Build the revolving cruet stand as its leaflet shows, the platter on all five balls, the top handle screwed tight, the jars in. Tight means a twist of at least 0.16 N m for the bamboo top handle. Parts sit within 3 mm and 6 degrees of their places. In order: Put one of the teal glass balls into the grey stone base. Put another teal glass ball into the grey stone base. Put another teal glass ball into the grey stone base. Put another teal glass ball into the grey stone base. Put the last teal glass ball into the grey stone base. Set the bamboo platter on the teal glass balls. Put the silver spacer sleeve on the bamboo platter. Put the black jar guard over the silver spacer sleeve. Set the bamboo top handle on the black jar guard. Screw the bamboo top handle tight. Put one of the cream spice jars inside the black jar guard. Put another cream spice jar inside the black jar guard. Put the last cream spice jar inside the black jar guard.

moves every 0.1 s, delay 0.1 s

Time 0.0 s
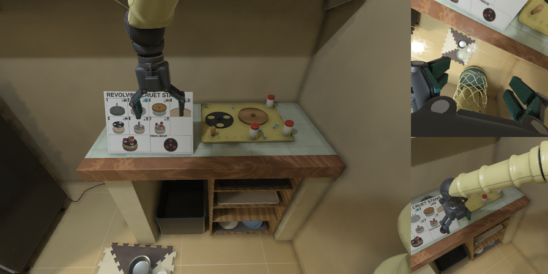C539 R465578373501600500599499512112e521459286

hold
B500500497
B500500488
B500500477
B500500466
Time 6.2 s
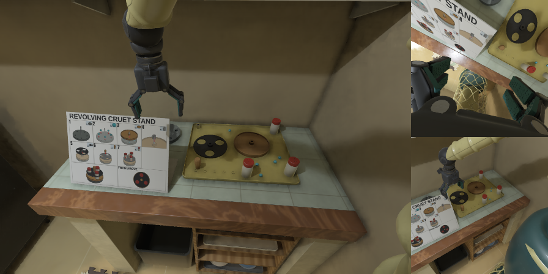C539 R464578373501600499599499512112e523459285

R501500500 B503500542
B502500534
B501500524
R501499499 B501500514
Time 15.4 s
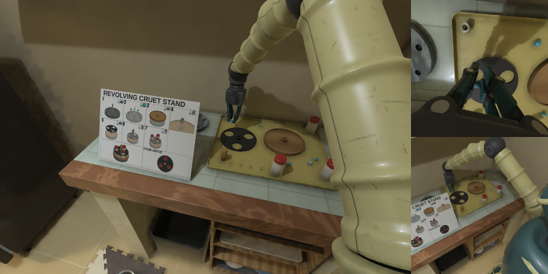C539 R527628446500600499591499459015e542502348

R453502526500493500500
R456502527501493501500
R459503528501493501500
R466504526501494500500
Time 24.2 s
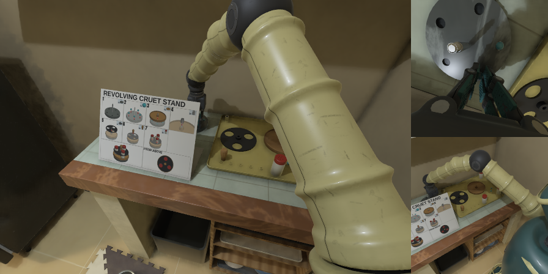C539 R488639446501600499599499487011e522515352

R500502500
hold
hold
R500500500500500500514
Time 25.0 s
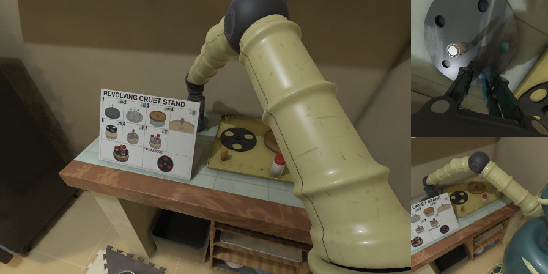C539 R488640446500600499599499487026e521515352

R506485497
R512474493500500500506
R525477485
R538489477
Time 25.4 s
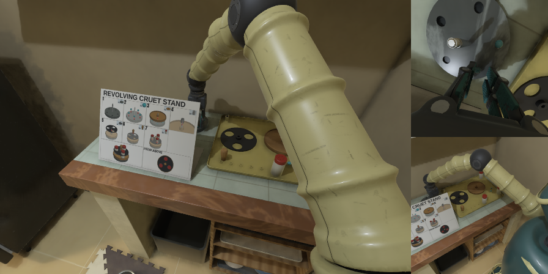C539 R490634444500600499599499487029e524510349

R544497474500500500500
R544500474
R544500474
R544500474
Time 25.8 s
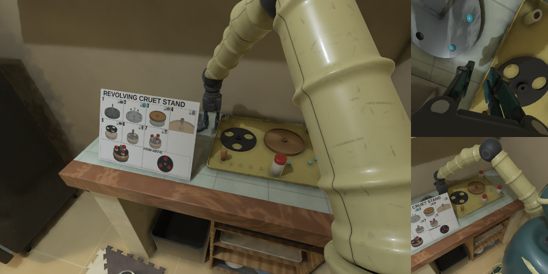C539 R511632432500600500599500487032e538495342

R544500474
R545501474e533484488
R544501474e533486488
R544500474500499500500e529486486
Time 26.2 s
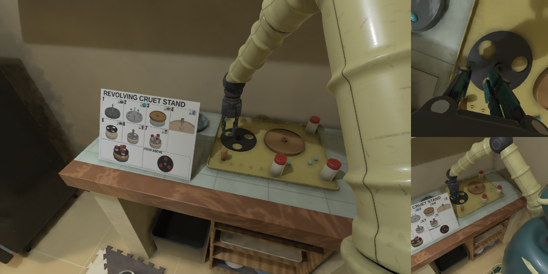C539 R529632422500600500599500487032e548490338

R544500474
R544500474
R544500475
R545501474
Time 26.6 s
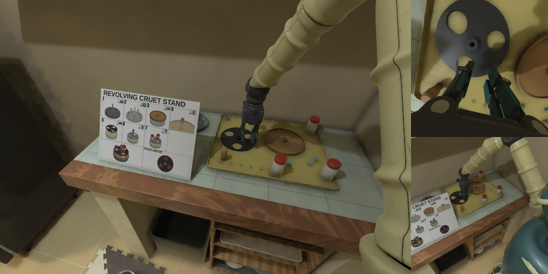C539 R551632409500600500599500488032e565482330

R544500474
R543500474
R542500475
R540501477
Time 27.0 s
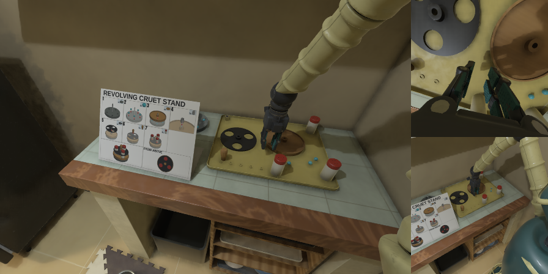C539 R568632399500600500599500488032e575479324

R534503481
R527505485
R518508489
R510509493
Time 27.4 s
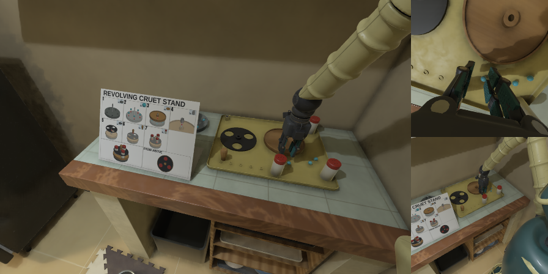C539 R584634389499600500599501488032e586478319

R505506497
hold
hold
hold
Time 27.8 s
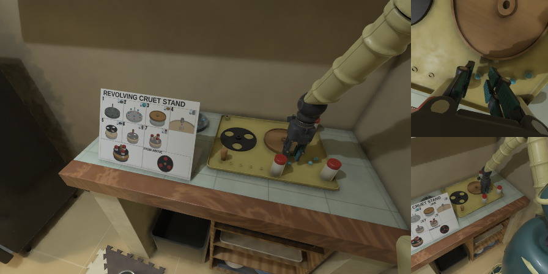C539 R586636388500600500599500488032e586479320

R499508501
R499516501
R500516501
R500511500
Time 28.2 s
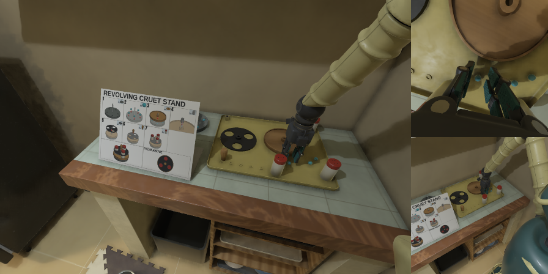C539 R586640388500600500599500488032e586481322

R500506499
hold
hold
R499499500500500500480
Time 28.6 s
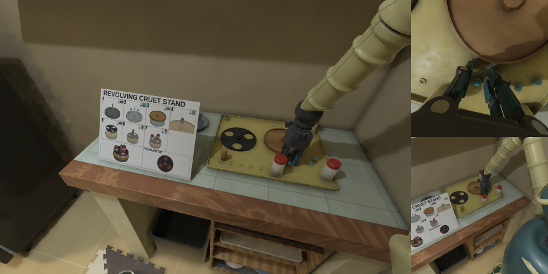C539 R587643388500600500599500488032e586483324

hold
hold
hold
hold
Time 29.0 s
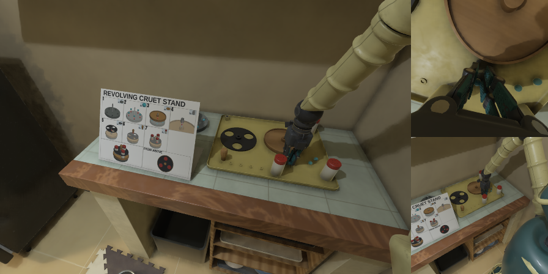C539 R586643388500600500599500488015e586483324

hold
R498486501500500500496
R494473504e500486484
R483467511
R471469519
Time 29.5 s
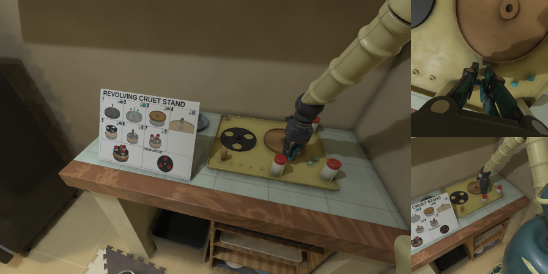C539 R583633391500600500599500488015e584478320

R462478526
R458487529
R457491529
R456491530
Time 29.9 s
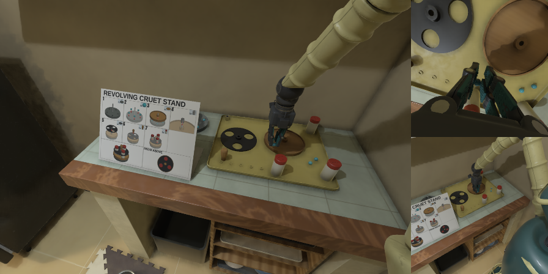C539 R565626403501600499599499488015e572478323

R455492530
R456492530
R457492529
R456491530501499501500
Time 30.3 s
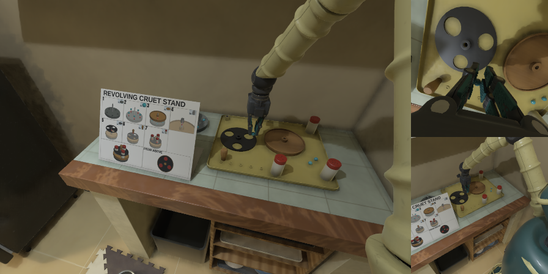C539 R546622417500600499599499488015e559482330

R456491530
R457491530
R457491529500500500500e477515514
R457491530
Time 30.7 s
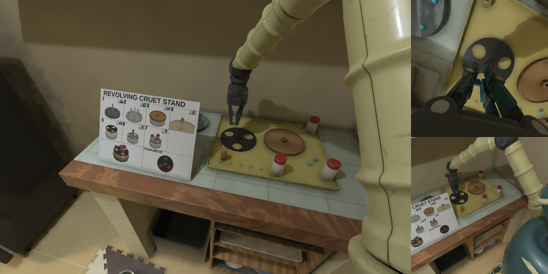C539 R526618430500600499599500489015e548488337

R457491530
R456492530
R457492530
R458491530501499500500
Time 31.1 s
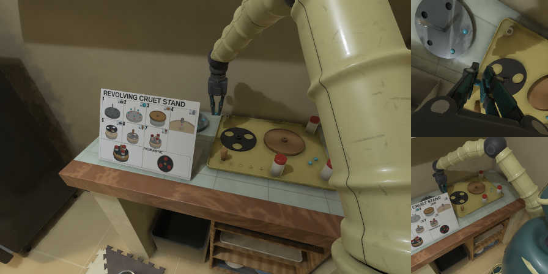C539 R507615444500600499599499489015e536497343

R457491530
R457492529
R457492529
R457492530
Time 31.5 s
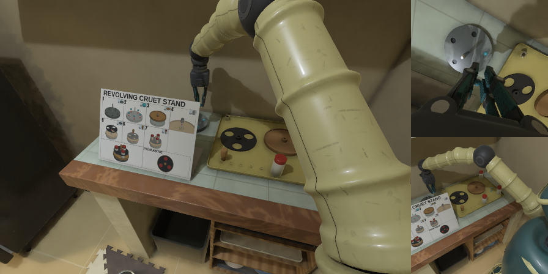C539 R490611456501600499599499490015e527507349

R458493530
R461497529
R469514522
R479534515
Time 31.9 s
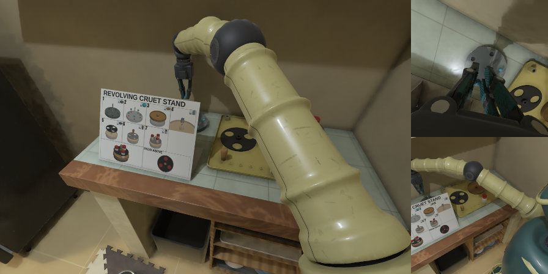C539 R472609468501600499600499490015e515528357

R491546508
R498549503501499500500
R501543501
R501536500
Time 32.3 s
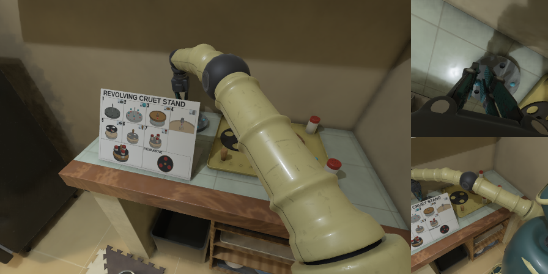C539 R468629471500600499600499491015e511545361

R500527500500500500500
R500519500
R500510500
hold
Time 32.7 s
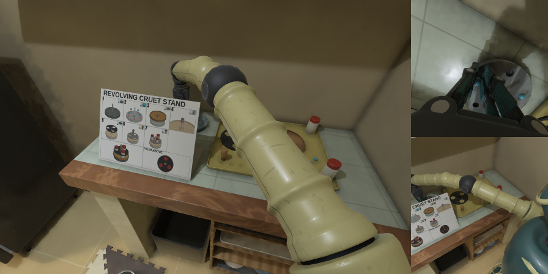C539 R468640471500600499600499491015e510552363

R500499499
hold
R500500500500500500514
R501500500500500500511
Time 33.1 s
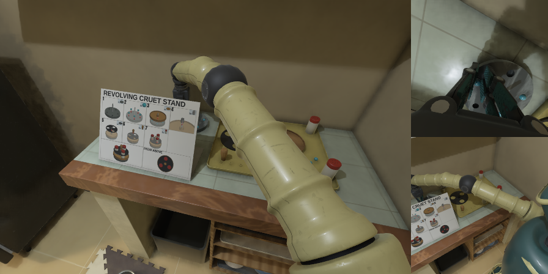C539 R468640471500600500600500491019e510552363

hold
hold
R499498499
R500484500500498500500
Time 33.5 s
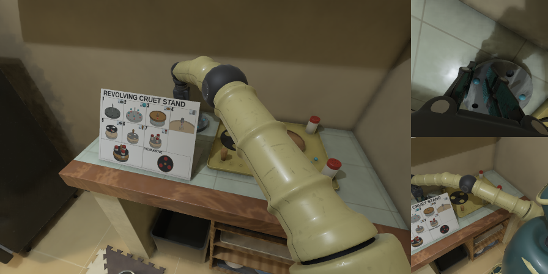C539 R468640471500600500600500491026e510552363

R501467499500496500506
R504454498500493500500
R507450497500490500500
R514450496500489500500
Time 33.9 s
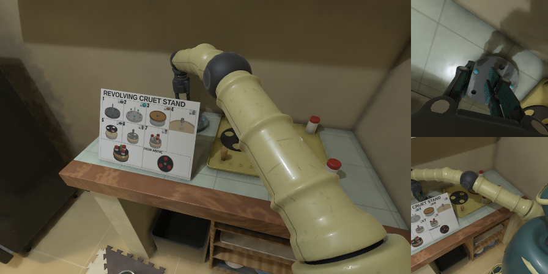C539 R470622471500600500600500502032e512540361

R520453494500489500500
R529458491499489500500
R537468488499489500500
R544482486500488500500e536458488
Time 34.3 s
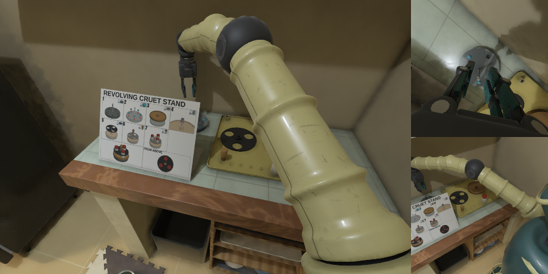C539 R480605468500600500599500517032e518527357

R548494483500488500500
R549503482499489500500
R549508481499489500500
R547510480500489500500
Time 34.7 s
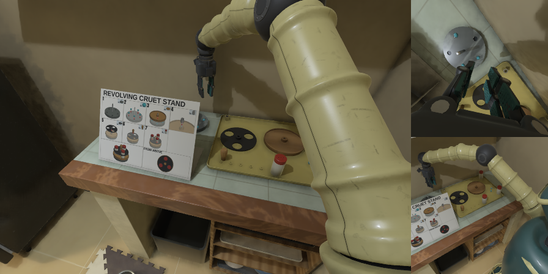C539 R504604459500600500593500536032e539507350

R547511479500489500500
R546510478500488499500
R545511478500488499500
R545511476499489500500
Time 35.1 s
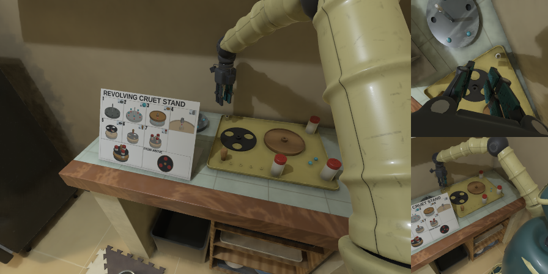C539 R522609451500600501586500550032e551500346

R545511475499489500500
R544511474500489500500
R544511473500489499500
R543511472500489499500
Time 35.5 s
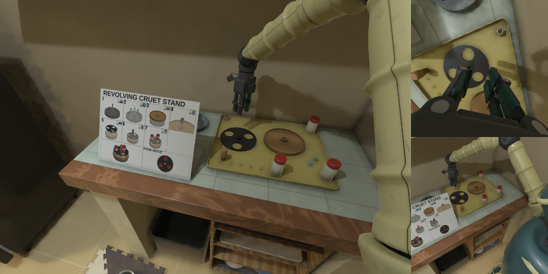C539 R545615438500600500575500566032e571492339

R542511471500489500500
R543511470499488500500
R542511470499488499500e540496482
R540511468500489499500e539497481
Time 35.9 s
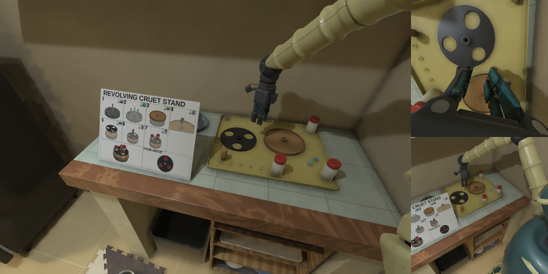C539 R564620424500600500562500579032e589490331

R540511467500489500500e536496479
R539510467499489500500e534497479
R538511466499489499500e534499478
R537512465500489499500e534499476
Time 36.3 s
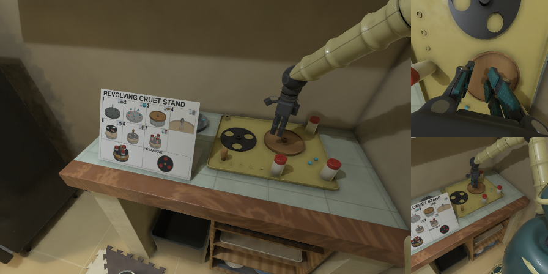C539 R581625409500600500547500588032e605489321

R537511464500489500500e533500474
R535510464499489500500e531501475
R533511466499489499500e529502476
R527511471500491499500
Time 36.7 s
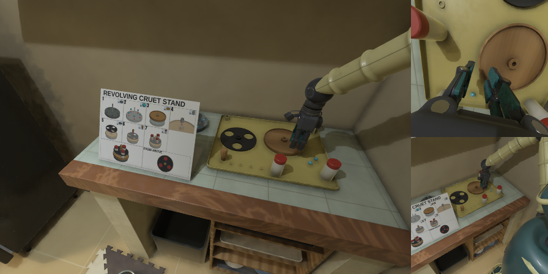C539 R597630394500600500531500595032e620489309

R521511476500493499500
R514511484500495499500
R508512490499497500500
R504508495499498500500
